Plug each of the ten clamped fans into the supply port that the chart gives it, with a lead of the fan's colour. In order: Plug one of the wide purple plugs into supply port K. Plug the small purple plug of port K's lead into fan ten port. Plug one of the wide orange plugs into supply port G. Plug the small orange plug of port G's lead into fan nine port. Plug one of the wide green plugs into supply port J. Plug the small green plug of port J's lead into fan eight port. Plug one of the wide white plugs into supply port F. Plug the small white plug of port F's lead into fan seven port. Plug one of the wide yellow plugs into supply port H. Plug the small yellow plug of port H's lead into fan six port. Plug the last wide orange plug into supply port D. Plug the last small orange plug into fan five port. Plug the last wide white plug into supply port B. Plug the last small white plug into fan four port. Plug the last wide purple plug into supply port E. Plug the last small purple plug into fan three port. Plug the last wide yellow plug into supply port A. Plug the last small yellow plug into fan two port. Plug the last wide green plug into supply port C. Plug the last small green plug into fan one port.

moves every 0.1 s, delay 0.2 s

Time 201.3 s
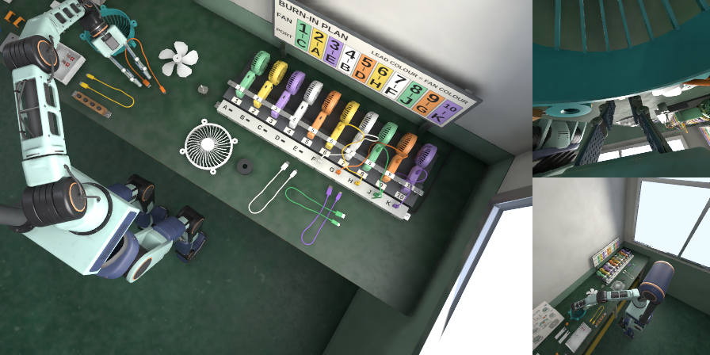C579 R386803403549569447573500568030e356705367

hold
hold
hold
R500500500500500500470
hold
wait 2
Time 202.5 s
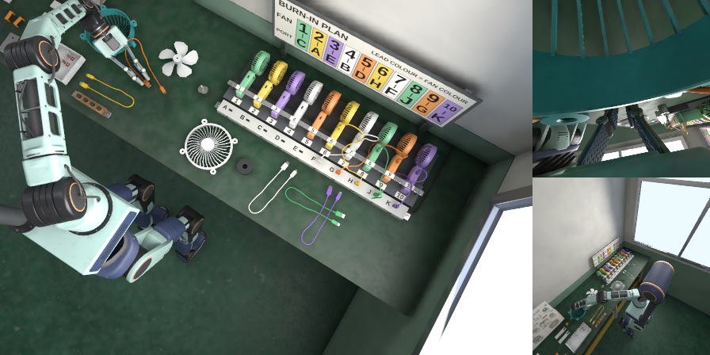C579 R386804403549570447573500568015e356704367

R500450501504514501500e509469494
R501448501506523502500e518473497
R501451502508532502500e526476496
R503453503509537501500
R502456503509538500500
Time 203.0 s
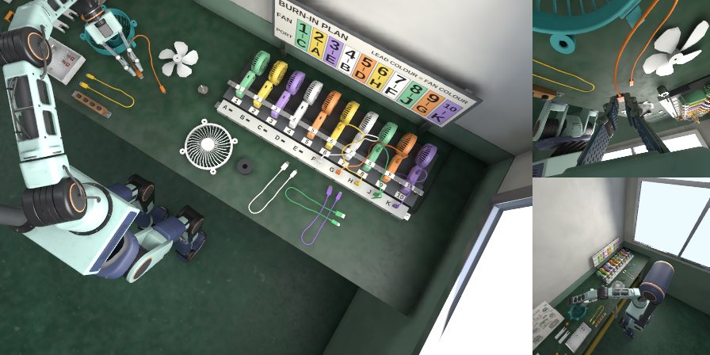C579 R386781403534575443588497548014e362687364

R502454505510539499500
R503454505511538497500
R504456505510537496500
R503455506509538494500
R504455506507538493500
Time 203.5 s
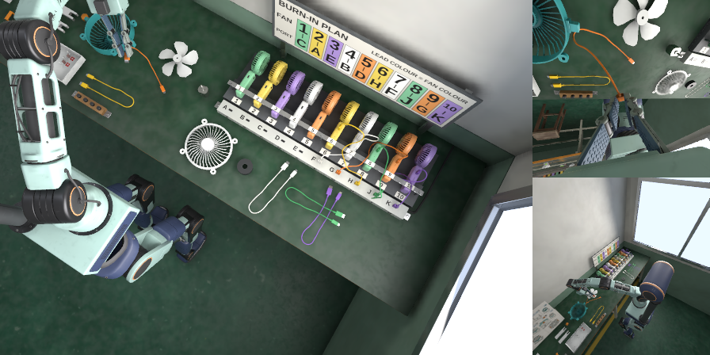C579 R388756406497586449597491479014e374672357

R504455506506537492500
R504456504505536491500
R506456502504536490500
R509455499503536490500
R513457494501536490500
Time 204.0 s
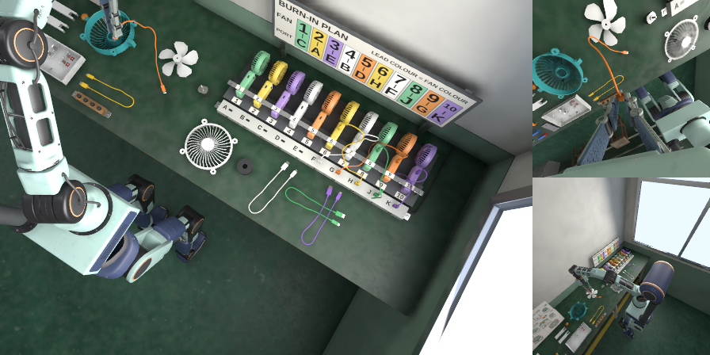C579 R390732409481593469559485420014e376656346

R516459489500535489500e493481480
R520461484499533489500e492482478
R524466478499529490500
R528476473499522491500
R531486468500514493500
